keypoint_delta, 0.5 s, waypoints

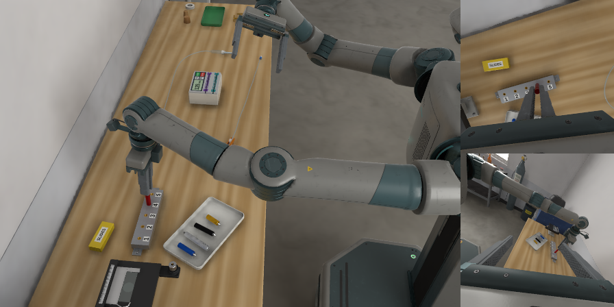R 86 688 1158, -15 39 -91, -94 -33 2, 128. L -221 917 865, -7 100 2, 22 0 98, 13. Camera 1007, 1 67 74, 100 -1 0

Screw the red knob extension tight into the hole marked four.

R501500500499499500499499500 L501499499475499512526503487
